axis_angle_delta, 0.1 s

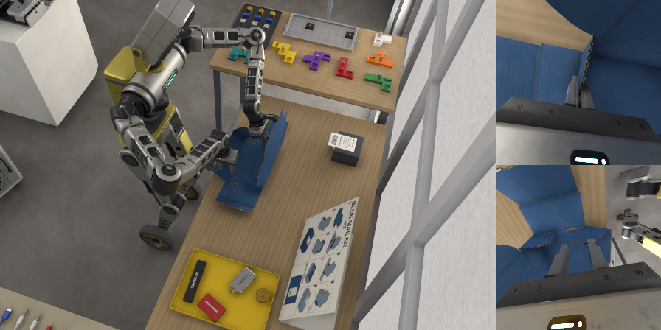R 377 -99 111, 10 11 -99, -99 -3 -10, 36. L 464 147 28, 38 -2 -92, -4 -100 0, 2. Base. Camera 783 -1021 1579, -19 54 -82, 93 36 3

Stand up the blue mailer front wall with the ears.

right position: 0.1 0.0 -0.1; rotation: 0.63 0.77 -0.07 0.1
left position: 0.0 0.0 -0.4; rotation: 0.02 0.91 -0.42 0.7; gripper: 0.3
base: 0.0 0.0 0.0
